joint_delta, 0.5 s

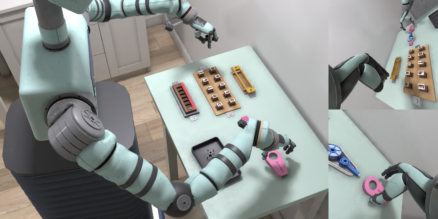R joints 43 30 -32 79 50 -75 47, 596 -172 844, -1 0 -100, 98 18 -1, 63, tips 13 1 105, 18 77 106, 3 77 105. L joints 15 49 -8 114 77 -66 11, 484 255 934, 21 -15 -97, -79 56 -26, 0, tips 18 -37 67, 15 -39 104, 6 -36 63. Torso joints 282. Base. Camera 206 -812 1959, 5 62 -78, 98 -16 -6

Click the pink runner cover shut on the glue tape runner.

R494512506483502531474501t500500500i500500500m500500500 Lt500500500i499499501m500500500 B500500500
